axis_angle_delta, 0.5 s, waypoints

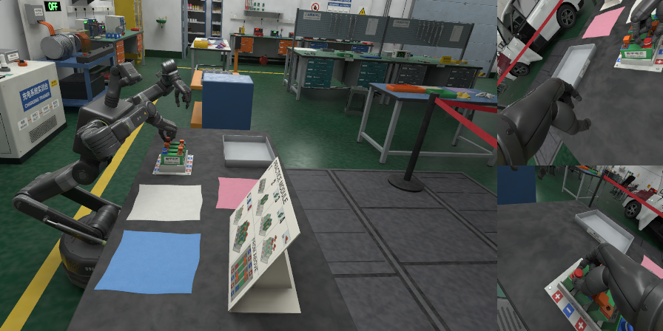R 402 -79 909, -9 27 -96, 86 51 7, 6, tips 16 33 124, 16 62 125, 6 45 63, -10 43 56, -22 42 51. L 422 201 1003, 0 0 -100, -87 50 0, 27, tips 15 -18 125, 15 -76 125, 6 -44 74, -10 -40 66, -22 -39 60. Base. Camera 762 -1560 1513, 3 90 -44, 100 0 8

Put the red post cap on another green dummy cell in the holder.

right position: 0.0 0.0 0.0; gripper: 1.1; thumb: 0.0 -0.5 0.0; index: 0.0 0.3 0.0; middle: 0.0 0.0 0.0; ring: 0.0 0.0 0.0; little: 0.1 0.0 0.0
left position: 1.1 -1.6 -0.2; rotation: -0.33 0.09 0.94 5.1; gripper: 2.8; thumb: 0.0 0.0 0.0; index: 0.0 0.0 0.0; middle: 0.0 0.0 0.0; ring: 0.0 0.0 0.0; little: 0.0 0.0 0.0
base: 0.0 0.0 0.0
